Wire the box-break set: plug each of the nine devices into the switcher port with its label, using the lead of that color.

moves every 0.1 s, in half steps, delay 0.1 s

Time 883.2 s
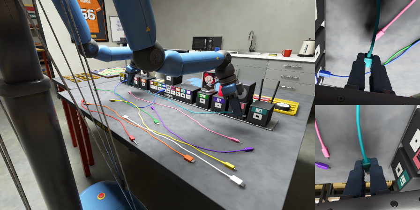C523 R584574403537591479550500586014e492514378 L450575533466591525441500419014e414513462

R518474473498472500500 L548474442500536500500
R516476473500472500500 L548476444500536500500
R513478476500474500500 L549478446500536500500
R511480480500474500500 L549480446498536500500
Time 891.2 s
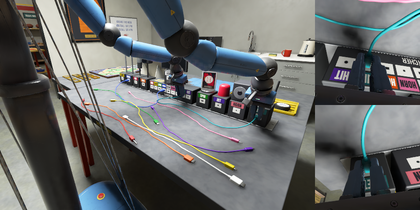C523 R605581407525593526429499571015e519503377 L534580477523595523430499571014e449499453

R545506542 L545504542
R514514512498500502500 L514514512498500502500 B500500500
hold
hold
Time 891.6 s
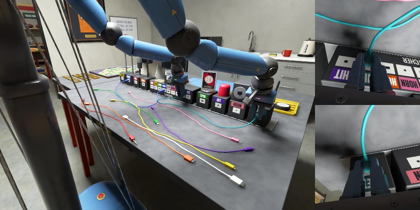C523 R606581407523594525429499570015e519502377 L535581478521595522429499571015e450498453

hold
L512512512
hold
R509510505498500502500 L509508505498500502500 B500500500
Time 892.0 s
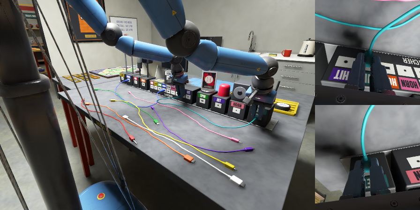C523 R606581407523594525429499570014e519503377 L535581478521595522429499571014e450499453

R509510505 L509508505
hold
hold
R504504501 L504504501
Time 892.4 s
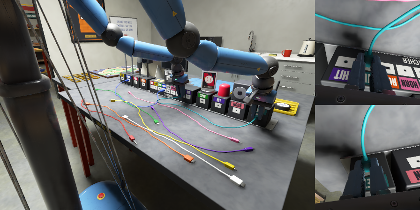C523 R606581407522594524429499570014e519503377 L535581478520596521429499571014e450499453

hold
hold
hold
R502500500 L502500500
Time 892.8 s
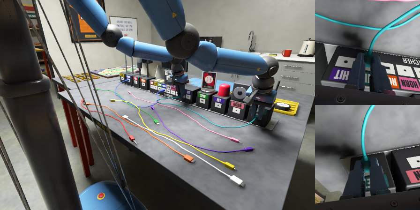C523 R606581407522594524429499570014e518504377 L535581478520596521429499571014e449500453

hold
hold
hold
R502502500500500500511 L502500500500500500511
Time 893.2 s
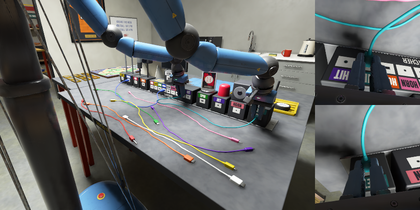C523 R606581407522594524429499570014e518504377 L535581478520596521429499571014e448500453

hold
hold
hold
hold
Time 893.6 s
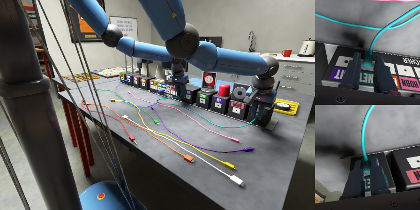C523 R606581407522594524429499570022e518504377 L535581478520596521429499571025e449500453

hold
hold
R503502504 L500496502502500498500
R507504507502502498500 L502490502
R507494505 L493474493502496498500
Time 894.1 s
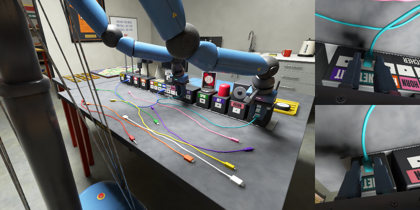C523 R606581407522595524429499570025e518504377 L535580478521595522429499571025e448500452

R502478502 L475458483502488498500
R492462489502504498500 L461460480502476498500
R478452475503510495500 L454474476502468498500
R462464459504514497500 L450484475504466497500
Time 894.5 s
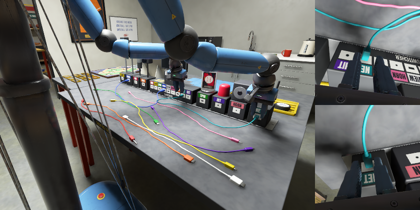C523 R606576406524594524431499572025e512507375 L530572474519595526421500561025e438506449

R456478450502520498500 L450486475504464497500
R458488446502524498500 L452492477504464497500
R460492445504524497500 L456498478504464499500
R462498447502522498500 L459504480504466499500
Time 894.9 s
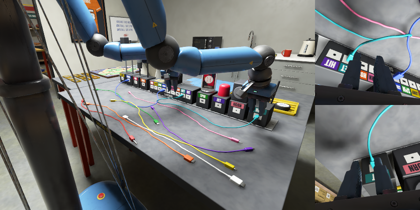C523 R597571396529593522441499581025e502511372 L520570470515594532409500541025e432509446

R462504451502522498500 L459508484504466499500
R463512453502524498500 L459514484502464500500
R465518453499524496500 L459518484502464500500
R467524454499524496500 L459522484504466499500
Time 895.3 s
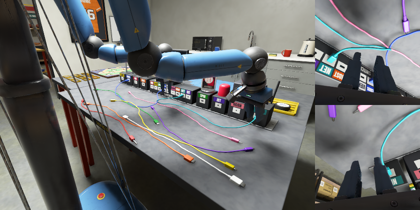C523 R589572385534592518456499590025e489515368 L511572465506593537401500515025e428511444

R469530456502524498500 L461524484504466499500
R472534460502522498500 L463528485504464501500
R474536461499522496500 L463532485504464501500
R477534467499520496500 L466532487504466499500
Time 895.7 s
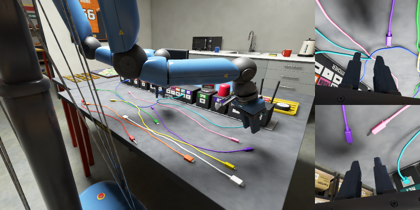C523 R582578375539591512473499596025e480516367 L502577462495592540401500488025e426512442

R482528474500516498500 L468530489502470500500
R487518482500510500500 L474522492502478502500
R490512489500506500500 L483514494500486502500
R495506495 L493508497500492500500
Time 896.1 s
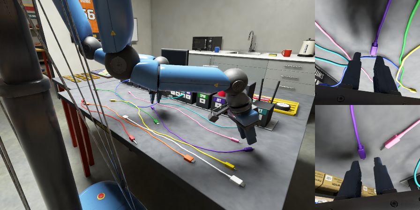C523 R578584369542591507484499599025e475517367 L495584459486590540406500466025e426512442

L498502498
hold
hold
hold
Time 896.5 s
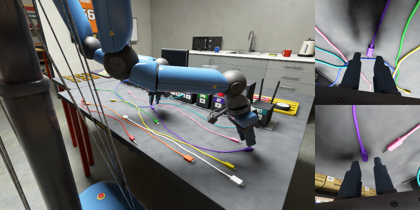C523 R578585369542591506486500599025e474517367 L494585459484590540407500463025e426512441

hold
hold
R502498502 L500500502
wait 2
R500508498500500500494 L496506503500500500497
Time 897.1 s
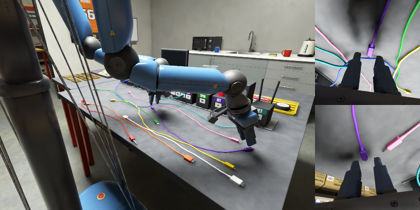C523 R578585369542591506486500599025e475517367 L494585459484590540407500463025e426512442

R501516494 L494516503498498500500
R503522491498500500500 L493524505
R503526493 L493528505
R501526496 L496526503
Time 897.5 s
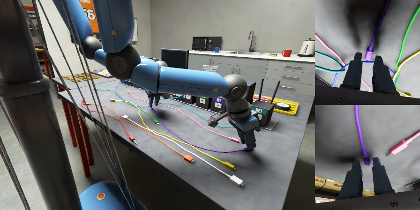C523 R578590367542591506486500599019e476517367 L493589460484591539408500462022e426511442

R500520498 L498520500
R500510500
L500502500
hold
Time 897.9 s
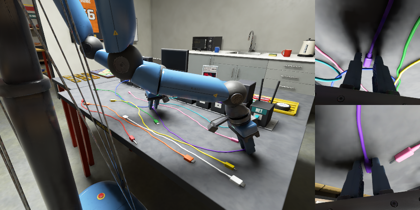C523 R579592367542591506486500599019e477516367 L493592460484591539408500462022e427511442

hold
R498500500500500500481 L500500500500500500478
hold
hold
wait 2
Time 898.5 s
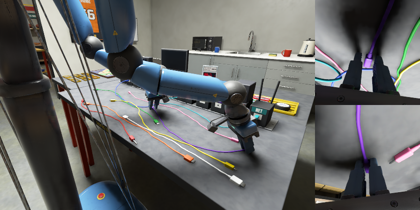C523 R578593367542591506486500599012e477516367 L493592460484591539408500462022e427511442

hold
hold
hold
R500498500 L500498498
R500492500 L503496491
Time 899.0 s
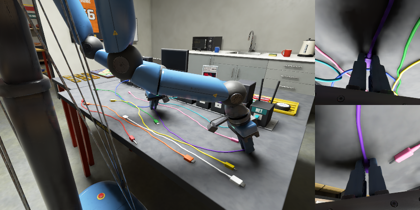C523 R578592367542591506486500599011e477516367 L493592460484591539407500462011e427511442

R500484500 L506494483
R500476500 L510492474
R500470500 L513486468
R500464500 L513472468
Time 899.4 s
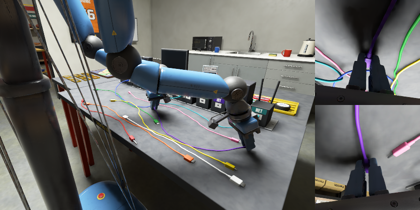C523 R578587367542591506486500599011e476517367 L495590455484591539407500462011e429510440

R500460500 L510456474
R498458500 L507446479
R498460500 L506446483
R500470500 L506458487
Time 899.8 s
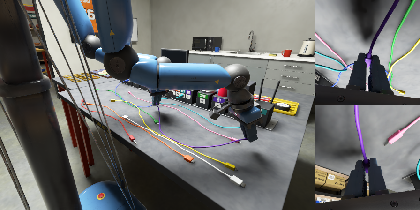C523 R578580367542591506486500599011e475517367 L497581450484591539407500462011e429511439

R502482500 L503474493
R502490500 L502488498
hold
hold
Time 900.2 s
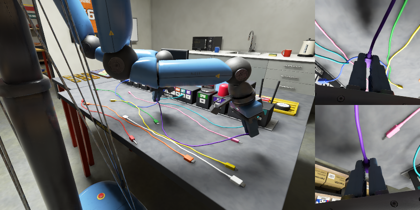C523 R579576367542591506486500599011e474517367 L497576449484591539407500462011e429511439

L500498500
L502498500
R503494510 L507492505500502500500
R507486521500496500500 L514486512500506500500
R507474533500490500500 L522474515500516500500
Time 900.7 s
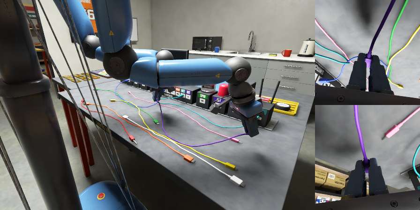C523 R579576368542591506486500599011e474517367 L498575449484591539407500463011e429510439

R503466546500486500500 L529466518500526500500
R498462555500482500500 L531462518500532500500
R494460557502480500500 L533462515500534500500
R491466560502480500500 L535466515500536500500
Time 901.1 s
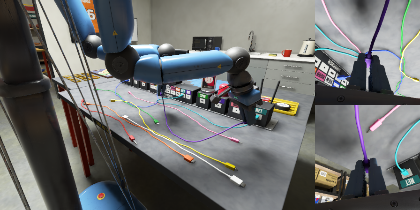C523 R579568379541591510474501597011e476517367 L505567453493591541401500483011e430510439

R489476562500480500500 L535474515500536500500
R489486564500480500500 L535484515500536500500
R488492567502480500500 L539492514500536498500
R486498569502480500500 L541500516498536498500
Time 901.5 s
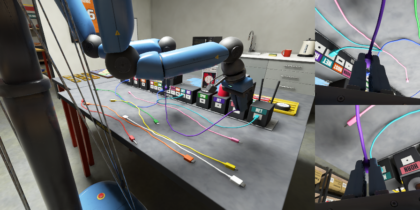C523 R577563391539591516462501592011e476517368 L512563456503591542400500507011e431510440

R484502571500480500500 L541504516498536500500
R483508573500480500500 L541508514500536500500
R481514574502480500500 L541512514500536500500
R481516574502480500500 L541514514500538500500
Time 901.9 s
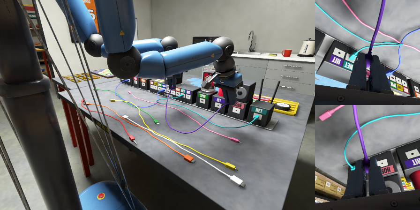C523 R574564407537590522448501585011e477516369 L521564460514591539406500534011e433509442

R481516576500480500500 L541516516500536500500
R481518574500480500500 L541518514498534498500
R484520569502482500500 L541518514498534498500
R490526556502486500500 L532526513500526500500
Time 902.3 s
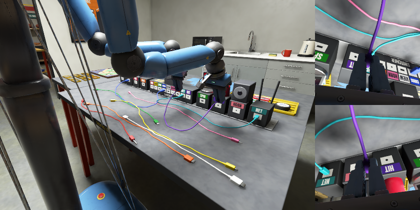C523 R569569425533590528434501575011e480516372 L531568463525591532421500561011e437507444

R496532541500490500500 L524532513500518500500
R502538526500494500500 L518538510
R506540515 L513540508500504500500
R505536509 L507536507
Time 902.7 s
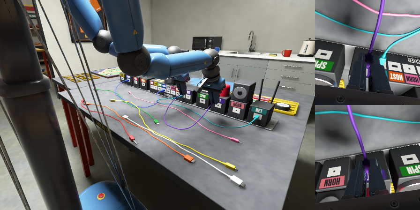C523 R569576434531590530429501571011e484516374 L536576466528592529429500570011e442504446

R505528505 L505528505
R502516502 L503514504
hold
hold
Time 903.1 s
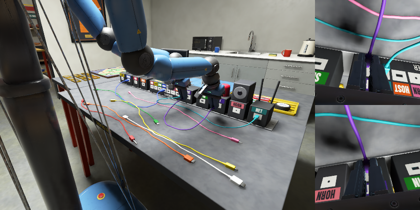C523 R570582435531590530429501571011e485515375 L537581467528592529429500571011e445503446

hold
hold
hold
R502498502 L502502502
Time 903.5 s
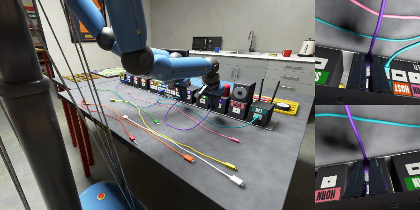C523 R570581435531590530429501571011e485515375 L537581467528592529429500571011e445503446

R505498503 L505502503
R505498507500498502500 L507500505500500498500
R507498507 L507500507
R507500507 L507500507
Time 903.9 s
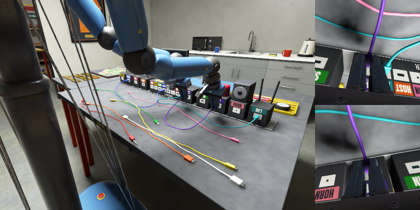C523 R571581436530590530429500570011e486515376 L539581468529591529429500570011e446502447

R507500507 L507500507
R507498507 L507500507502500500500
R507498509 L509498507
R510498511 L509498509
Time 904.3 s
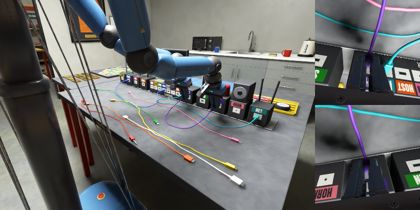C523 R572581437529591530429500570011e488515377 L540581469529591529429500570011e448501447

R512498512502500498500 L512498510
R514500514 L514500512
R516498516 L516500516
R519498517 L519500517
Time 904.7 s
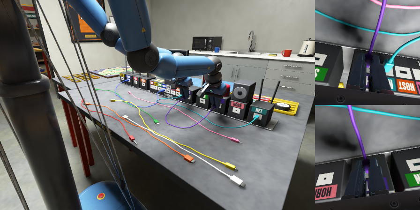C523 R572581437529591530429500570011e489514378 L540581470528591529429500570011e450499448

R521500521 L519500519
R521500519 L519500517
R523498521 L521500519
R526498524 L526500522
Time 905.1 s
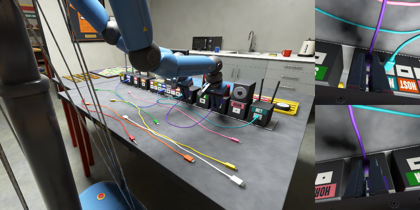C523 R573581438529591529429500570011e492514380 L541581471528592529429500571011e453497449

R528498528 L528500526
R533498531 L531500530
R535500533 L533500531
R538500537 L538500535
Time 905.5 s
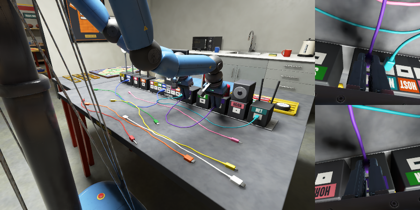C523 R573581438528592528429500570011e493513380 L541581471527592528429499571011e454495449

R512512510498500502500 L512512510498500502500 B500500500
hold
hold
L510510513
